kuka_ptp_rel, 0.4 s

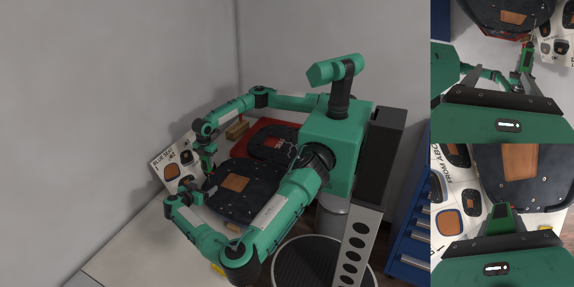R joints 92 -5 -92 70 92 -89 -17, 586 162 1000, 1 -1 -100, -100 -4 0, 42. L joints 51 83 -63 105 160 -67 -95, 478 331 1040, 0 -96 -26, 100 0 0, 90. Torso joints 641. Base. Camera -120 1047 1877, 49 -67 -56, -84 -53 -10

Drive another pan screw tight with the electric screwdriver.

R: PTP_REL {A1 -0.01, A2 -4.17, A3 -0.56, A4 -5.00, A5 0.33, A6 0.38, A7 -1.51}
R: GRIP(31.8)
L: PTP_REL {A1 -0.10, A2 -0.20, A3 -0.27, A4 -0.13, A5 -0.10, A6 0.15, A7 -0.29}
SET_torso({t1 3.3})
